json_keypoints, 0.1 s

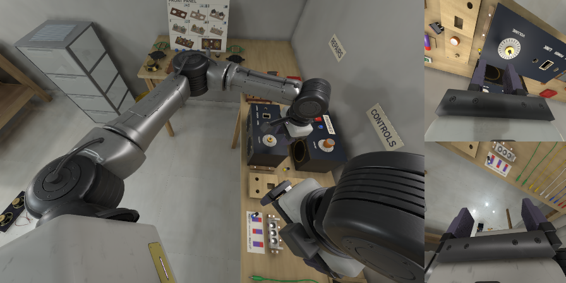R 320 -7 350, 0 0 -100, 0 -100 0, 94. L 556 164 209, 0 0 -100, 42 91 0, 35. Base. Camera 196 57 653, 27 43 -86, 84 -54 0
{"right": {"points": [319.5, -6.8, 470.0, 319.6, 50.4, 350.1, 319.6, -63.6, 350.0]}, "left": {"points": [556.2, 163.8, 328.5, 567.7, 189.0, 208.6, 544.7, 139.3, 208.5]}, "base": [0.0, 0.0, 0.000]}

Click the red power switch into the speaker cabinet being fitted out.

{"right": {"points": [319.4, -7.2, 469.9, 319.6, 49.8, 350.0, 319.5, -64.2, 349.9]}, "left": {"points": [555.7, 163.1, 328.3, 567.3, 188.3, 208.4, 544.3, 138.7, 208.2]}, "base": [-12.7, 9.9, -0.059]}
